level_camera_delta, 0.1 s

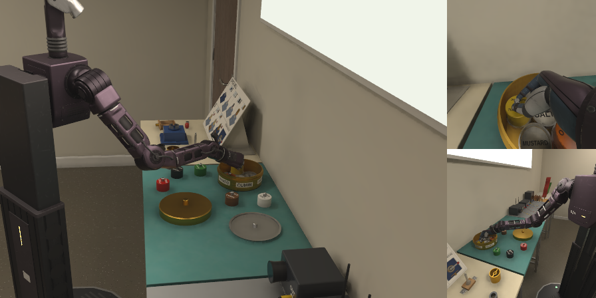R 97 823 1774, 15 70 70, 99 -4 -17, 2, tips 14 28 105, 13 49 106, 6 37 57, -8 35 51, -18 34 46. Base. Camera 883, 2 40 92, 100 -5 0

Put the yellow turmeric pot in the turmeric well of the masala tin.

R500507500500500500498t501506498i501494499m500500501r500500500l500500500 B500500500
